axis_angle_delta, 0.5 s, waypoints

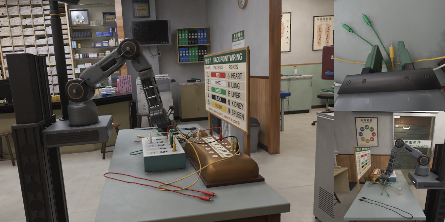R 496 51 50, 38 69 -61, 87 -49 -1, 36. Base. Camera 323 -1284 390, 11 98 -16, 99 -12 -6

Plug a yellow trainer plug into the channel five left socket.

position: 0.2 0.1 -1.0; rotation: 0.42 -0.26 -0.87 3.4; gripper: 2.3
base: 0.0 0.0 0.0
